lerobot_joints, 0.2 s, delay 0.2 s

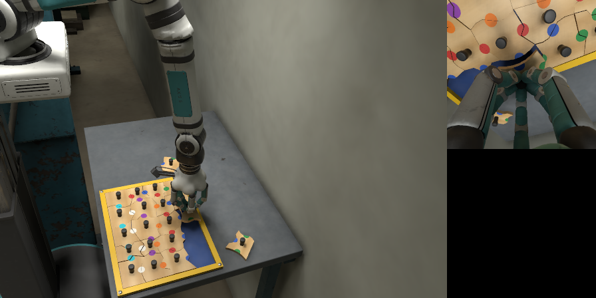R joints 30 64 106 1 9 -43, 443 -220 909, 0 0 -100, 98 22 0, 10, tips 0 -13 145, 12 -4 145, 7 10 145, -8 10 146, -13 -4 145. Torso joints 966. Base. Camera 219 -977 1751, 31 73 -62, 94 -32 9
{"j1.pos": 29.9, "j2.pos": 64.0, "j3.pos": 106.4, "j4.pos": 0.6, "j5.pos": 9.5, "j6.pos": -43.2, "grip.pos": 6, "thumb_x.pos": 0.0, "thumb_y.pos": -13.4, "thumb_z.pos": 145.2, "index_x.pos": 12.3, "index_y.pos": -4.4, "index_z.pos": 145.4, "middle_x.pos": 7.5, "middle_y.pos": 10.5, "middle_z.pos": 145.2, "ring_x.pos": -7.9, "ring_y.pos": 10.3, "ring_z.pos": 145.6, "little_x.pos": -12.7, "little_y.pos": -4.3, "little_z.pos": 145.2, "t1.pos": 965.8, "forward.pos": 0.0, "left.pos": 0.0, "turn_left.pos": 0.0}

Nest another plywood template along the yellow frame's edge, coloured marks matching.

{"j1.pos": 29.8, "j2.pos": 68.1, "j3.pos": 103.5, "j4.pos": 0.7, "j5.pos": 8.2, "j6.pos": -43.0, "grip.pos": 0, "thumb_x.pos": 0.0, "thumb_y.pos": -4.9, "thumb_z.pos": 140.1, "index_x.pos": -0.9, "index_y.pos": 0.0, "index_z.pos": 137.3, "middle_x.pos": 0.4, "middle_y.pos": 0.5, "middle_z.pos": 138.1, "ring_x.pos": 0.3, "ring_y.pos": -0.7, "ring_z.pos": 137.5, "little_x.pos": -1.3, "little_y.pos": -1.1, "little_z.pos": 139.0, "t1.pos": 965.8, "forward.pos": 0.0, "left.pos": 0.0, "turn_left.pos": 0.0}
